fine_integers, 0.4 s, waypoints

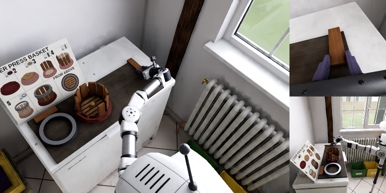R 879 -494 29, 83 10 -54, 12 -99 1, 37. Base. Camera 109 158 1167, 42 -40 -82, -57 -82 11
87948,-49406,2872,-27080,-1738,-14710,3692,0,0,0

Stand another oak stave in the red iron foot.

83475,-46413,8656,-26230,3503,-13150,2594,-6,-6,0
